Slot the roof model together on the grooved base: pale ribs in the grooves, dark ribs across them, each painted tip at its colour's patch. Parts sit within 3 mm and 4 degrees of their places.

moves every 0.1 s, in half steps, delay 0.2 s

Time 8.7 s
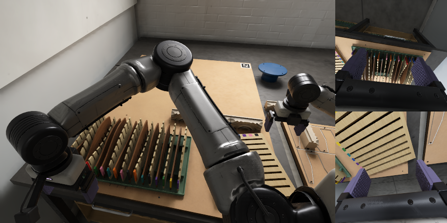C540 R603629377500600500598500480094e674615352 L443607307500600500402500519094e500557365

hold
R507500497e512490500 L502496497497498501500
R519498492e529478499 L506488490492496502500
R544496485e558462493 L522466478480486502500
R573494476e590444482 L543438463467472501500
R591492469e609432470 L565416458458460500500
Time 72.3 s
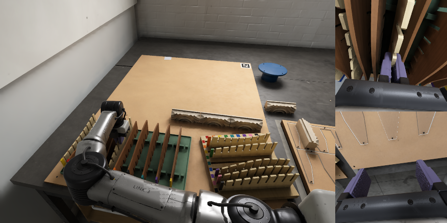C540 R700637341500600500598500481094e746606275 L444665397500600500598500481006e449609317

L499392502
L500396500
L500422500
L500454500
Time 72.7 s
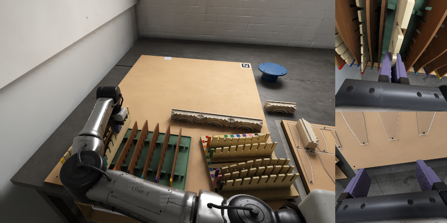C540 R700637341500600500598500481094e746606275 L443646398500600500598500481006e449607316

L500482500
L502494501
hold
hold
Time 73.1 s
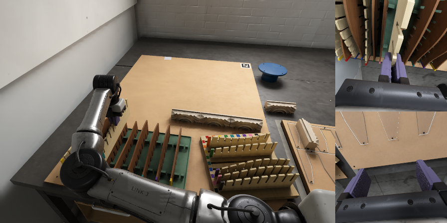C540 R700637341500600500598500481094e746606275 L443637397500600500598500481006e449606317

L510490499500502500500
L525478497500506500500
L557474495501516498500
L591480492501526498500
L617490488500532500500
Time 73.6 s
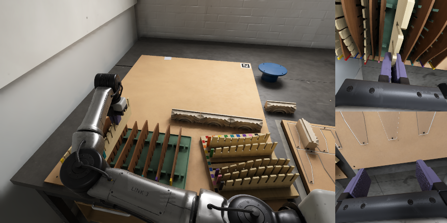C540 R700637341500600500598500481094e746606275 L446635397500600500598500480006e449606317

L628498488501534498500
L631500488501536498500
L634500487501536498500
Re500502500 L632500486501536498500e513498536
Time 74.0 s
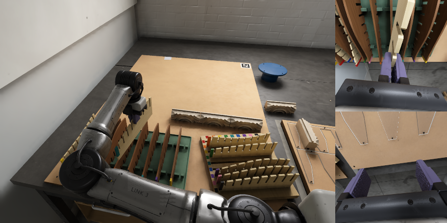C540 R700637341500600500598500481094e746606275 L468632395500600501591501459006e449606317

Re502502501 L634500487499536497500e519498546
Re502500501 L634500487499536497500e524500557
L634500487501536498500e531504565
L634500487501536498500e538504572
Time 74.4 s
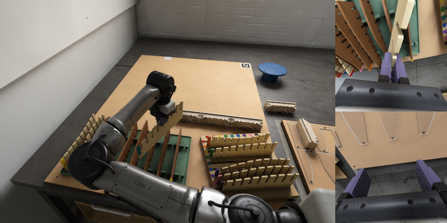C540 R700637341500600500598500481094e746606275 L496632392501600502578500437006e452606325

L634500487501536498500e546502579
L634500487501538498500e556502585
L634500487499536497500e565502586
L632500486499536497500e574502587
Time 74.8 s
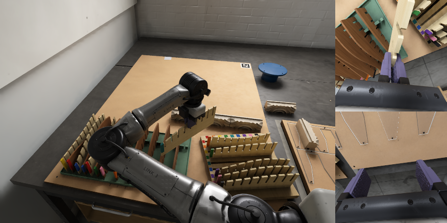C540 R700637341500600500598500481094e746606275 L524633389502600502558501419006e460606339

L632500486501536498500e585500584
L632500486501536498500e593500582
L631498488499536497500e599500576
L621498489499534497500e601500565
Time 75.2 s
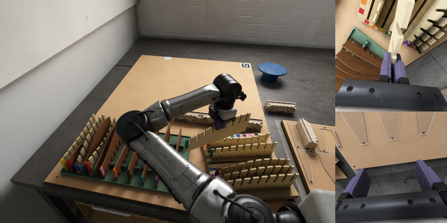C540 R700637341500600500598500481094e746607275 L552633385503600501535500406006e476607357

L607498489501528498500e593496551
L572500492501520498500
L540500496501512498500
L513500498
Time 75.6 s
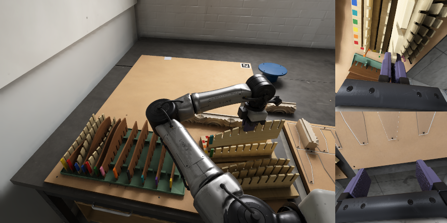C540 R700637341500600500598500481094e746607275 L578632383504600501511500401006e497606371

L503500499
hold
hold
L498534499
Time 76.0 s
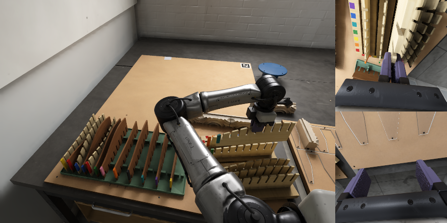C540 R700637341500600500598500481094e746607275 L583632382505600501506500400006e502606373

L497570501
L498596499
L500602500
L500590500
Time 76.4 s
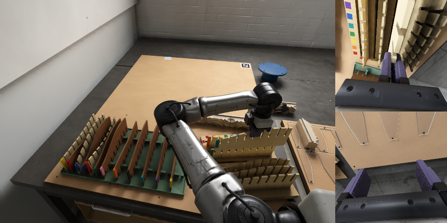C540 R700637341500600500598500481094e746607275 L583642382505600501506500400006e501610373

L500570500
L500546500
L497528501
L496514500499500497500
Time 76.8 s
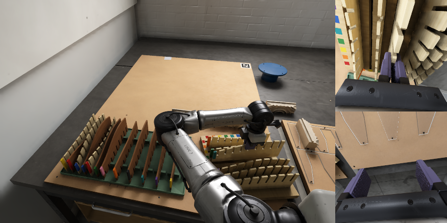C540 R700637341500600500598500481094e746607275 L583660382505600501506500400006e500620371

L496510500
L496506500500500500500
L496506500500500504500
L500510500500500507500
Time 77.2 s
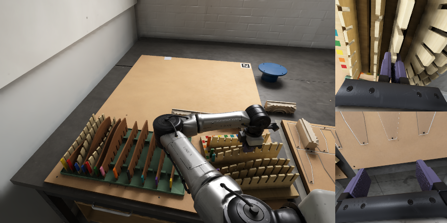C540 R700637341500600500598500481094e746607275 L582663382506600500506500400006e499623370

L502516501500500507500
L502518501499500506500
L502516501500500504500
L502510501
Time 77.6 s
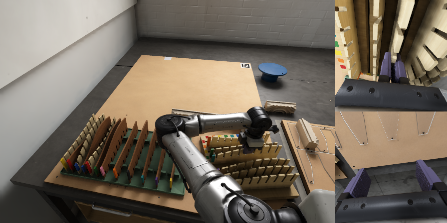C540 R700637341500600500598500481094e746607275 L582666382502600500506500400006e500623371

hold
hold
L500502500500500500514
L500502500500500500509
hold
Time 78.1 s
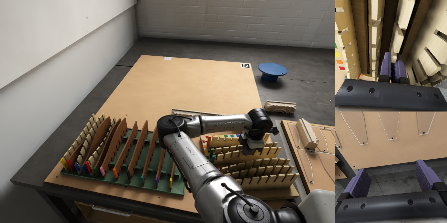C540 R700637341500600500598500481094e746607275 L583667382500600500506500400006e502624371

hold
L500500500
hold
hold
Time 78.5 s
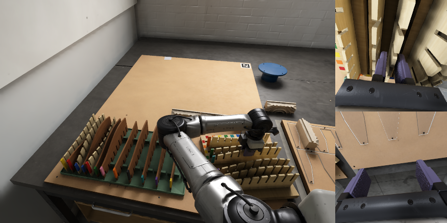C540 R700637341500600500598500481094e746607275 L583668382500600500506500400020e502624371

hold
hold
hold
hold
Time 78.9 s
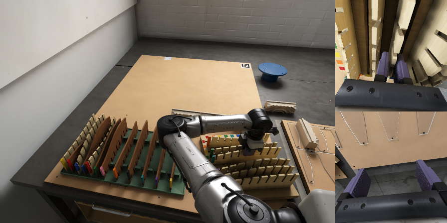C540 R700637341500600500598500481094e746607275 L583668382500600500506500400015e502624371

L500484500
L500466500
L499452502e501470505
L499448502e501468505
L490464501500498500500e493476500
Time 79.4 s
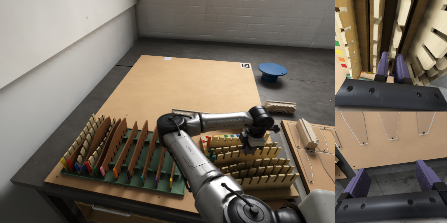C540 R700637341500600500598500481094e746607275 L583663382500600500506500400015e502623371

Re500494500 L474486501500494500500
L438498502499484502500
L401500506500476500500
L375502506500472500500
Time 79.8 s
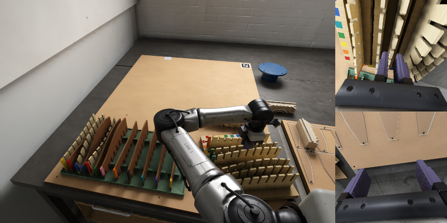C540 R700637341500600500598500481094e746606275 L579657382500600500509500400015e499618371

L363500506500470500500
L362500508500468500500
L362500508500466500500
L359500509499466502500
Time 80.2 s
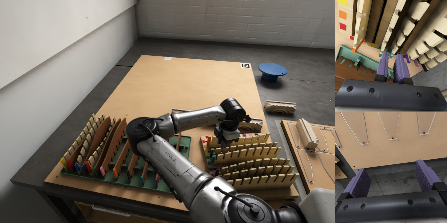C540 R700637341500600500598500481094e746606275 L553657384500600500530500405015e479616358

L359500509499468502500
L362500508500468500500
L362500508500468500500
L362500508500468500500
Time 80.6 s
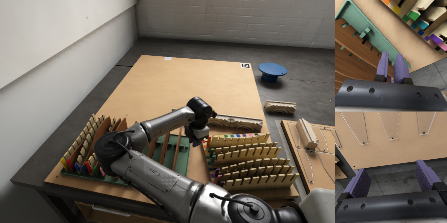C540 R700637341500600500598500481094e746606275 L523657386500600500552500415015e460613338

L361500510499468502500
L361500510501468503500
L362500508502468501500
L360500507500466500500
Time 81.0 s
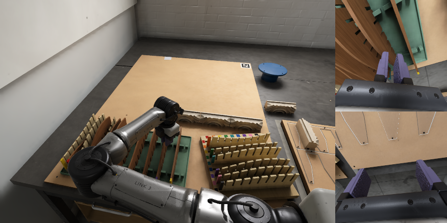C540 R700637341500600500598500481094e746606275 L494657388500600499571499429015e451609321

L360500507500466500500
L361500510502468501500e495500478
L361500510501468503500
L364500509499468502500
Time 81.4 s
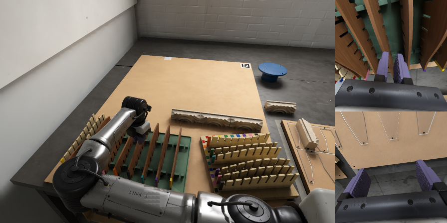C540 R700637341500600500598500481094e746606275 L464657390501600500586499449015e447606311

L364500509500468500500
L373502510502470501500
L387500509501474503500
L424502506499482502500
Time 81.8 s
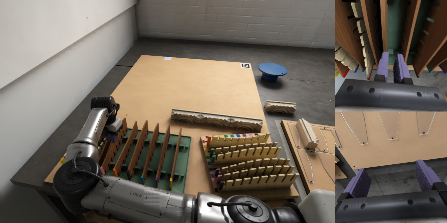C540 R700637341500600500598500481094e746607275 L435657392501600500595499470015e447607311

L460502504499490502500
L488502504
L498500503
hold
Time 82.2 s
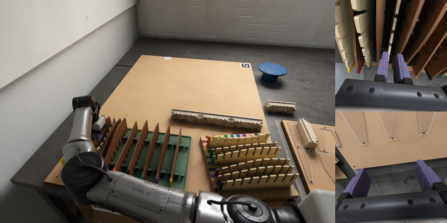C540 R700637341500600500598500481094e746607275 L421657393500600500598500481015e449609316

hold
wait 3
L501500503
hold
hold
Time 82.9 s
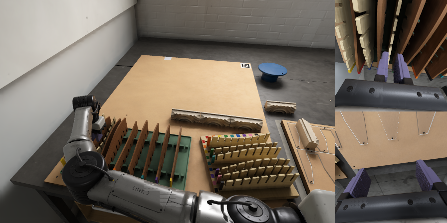C540 R700637341500600500598500481094e746607275 L421657393500600500598500481015e449609317

hold
L500506500
L500514500
L500528500
L501538498
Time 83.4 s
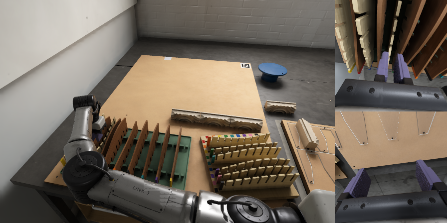C540 R700637341500600500598500481094e746607275 L421657393500600500598500481015e449609317

L500544500
L500544500
L500544500
L500542500
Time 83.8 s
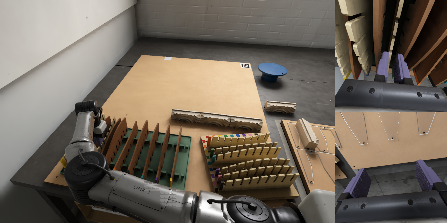C540 R700637341500600500598500481094e746607275 L421664393500600500598500481015e449610317

L500532500
L500520500
L500508500
hold
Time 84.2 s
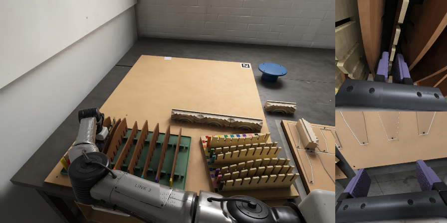C540 R700637341500600500598500481094e746607275 L421673393500600500598500481015e450612319

hold
L500500500500498500485
hold
hold
hold
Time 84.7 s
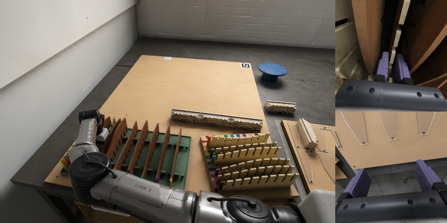C540 R700637341500600500598500481094e746607275 L421674393500600500598500482015e450612319

hold
hold
L500498500
L500486500
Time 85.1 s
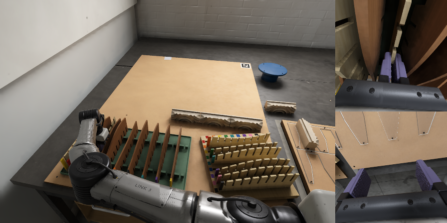C540 R700637341500600500598500481094e746607275 L421674393500600500598500482006e450612319

L500468500
L500434500
L500406500
L500392500
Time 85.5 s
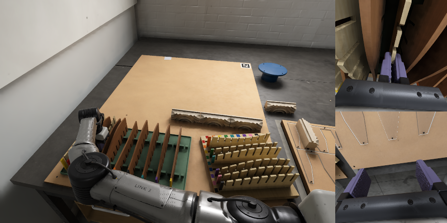C540 R700637341500600500598500481094e746607275 L421671393500600500598500482006e450612318

L500396500
L500424500
L500454500
L500480500
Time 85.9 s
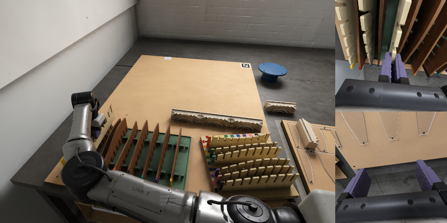C540 R700637341500600500598500481094e746607275 L421650393500600500598500482006e449608317

hold
hold
hold
hold
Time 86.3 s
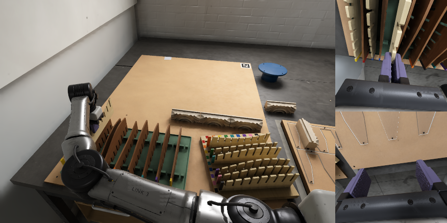C540 R700637341500600500598500481094e746607275 L421644393500600500598500482006e449607317

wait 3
L509496501500504500500
L524490503501508498500
L558490509501514498500
L590494514502522501500
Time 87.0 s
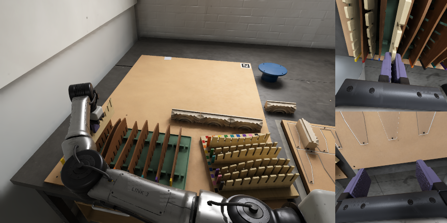C540 R700637341500600500598500481094e746607275 L422643393500600500598500480006e449607317

L615498518502528501500
L627498518501532498500
L631500518499534497500
L631500518501534498500
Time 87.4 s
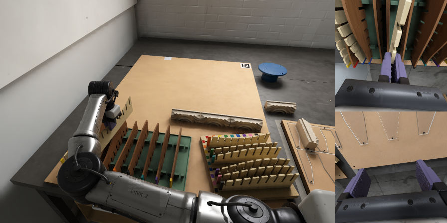C540 R700637341500600500598500481094e746607275 L442642396499600501593501464006e448607315

L630500520501532498500
L632498521501532498500e514508543
L632500521501532498500e519508549
L633498519501534498500
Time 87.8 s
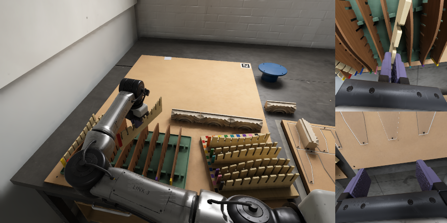C540 R700637341500600500598500481094e746607275 L469642400500600501582501443006e450608319

L631500518499534497500
L631498518501532498500
L630500520501532498500
L630500520501534498500
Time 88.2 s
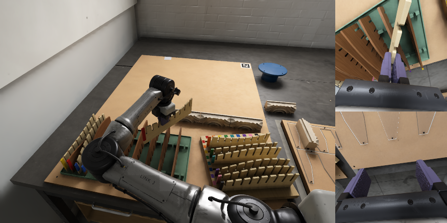C540 R700637341500600500598500481094e746607275 L497642403501600501566500425006e456611331

L630500520501532498500
L631500518501532498500e563508573
L631500518499532497500e575504578
L630498520499532497500
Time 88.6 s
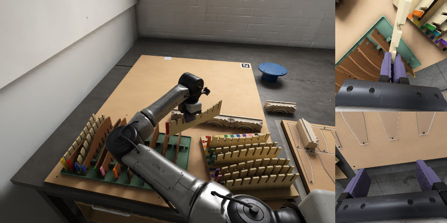C540 R700637341500600500598500481094e746607275 L525642407502600502546500411006e467615347

L629500519501532498500
L630498517501534498500
L621500517501530498500
L606498515501526498500
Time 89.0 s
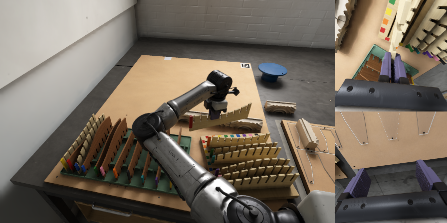C540 R700637341500600500598500481094e746607275 L552642411504600501524500403006e484616363

L571500510501518498500
L539500505501510498500
hold
hold
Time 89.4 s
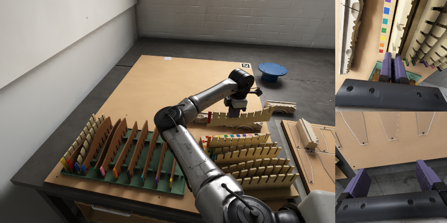C540 R700637341500600500598500481094e746607275 L572642413505600500507500400006e501616372

L500500500
hold
hold
hold
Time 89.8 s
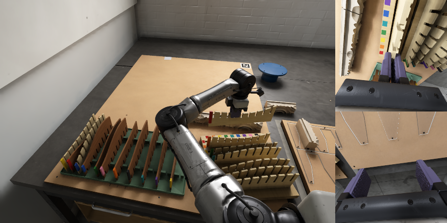C540 R700637341500600500598500481094e746607275 L573642413505600501506500400006e502616373

L500530500
L502564501
L503588499
L500592500
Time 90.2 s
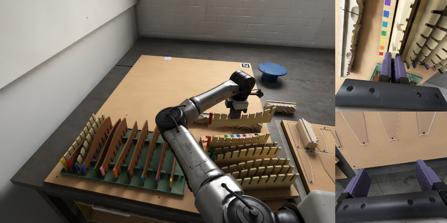C540 R700637341500600500598500481094e746607275 L573647413505600500506500400006e502617373

L498584499
L500566500
L499542502
L499526502
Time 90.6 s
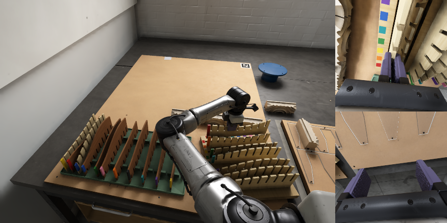C540 R700637341500600500598500481094e746607275 L573665413505600500506500400006e501626371

L497514501
L496510500
L494508499
L496506500499502502500
